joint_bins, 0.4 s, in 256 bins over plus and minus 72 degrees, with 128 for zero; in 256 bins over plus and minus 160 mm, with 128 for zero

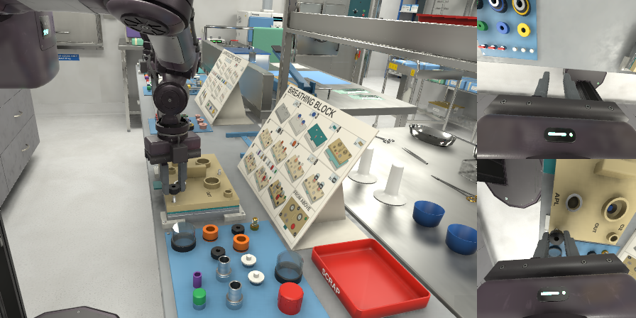R joints 93 37 -117 117 -67 -9 -116, 370 -134 939, 0 0 -100, 97 24 0, 27. L joints 120 85 -128 118 -82 -1 -58, 368 389 1021, 0 0 -100, 0 -100 0, 27. Torso joints 834. Base. Camera 297 -837 1321, 27 87 -40, 96 -28 6

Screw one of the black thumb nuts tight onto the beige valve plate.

129 126 123 126 133 128 96 0 128 128 128 128 128 128 128 62 128 128 128 128
